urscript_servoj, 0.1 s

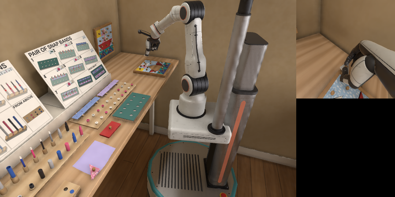R joints 59 10 109 -26 24 42, 395 -551 58, 26 -4 -97, 5 -100 5, 0, tips 24 51 155, 26 80 157, 9 62 99, -14 58 88, -31 57 79. Torso joints 390. Base. Camera 192 991 640, 10 -84 -54, -99 -12 0
servoj([1.0384, 0.1667, 1.9092, -0.4474, 0.4107, 0.7402])
rq_move(255)
set_thumb([0.024, 0.051, 0.155])
set_index([0.026, 0.080, 0.157])
set_middle([0.009, 0.062, 0.099])
set_ring([-0.014, 0.058, 0.088])
set_little([-0.031, 0.057, 0.079])
set_torso([0.390])
set_base([0.000, 0.000, 0.0000])

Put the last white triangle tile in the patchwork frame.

servoj([1.0751, 0.1531, 1.9264, -0.1656, 0.3772, 0.3875])
set_thumb([0.025, 0.054, 0.154])
set_index([0.026, 0.078, 0.156])
set_middle([0.009, 0.062, 0.098])
set_ring([-0.015, 0.058, 0.087])
set_little([-0.030, 0.057, 0.080])
set_base([0.000, 0.000, -0.0001])
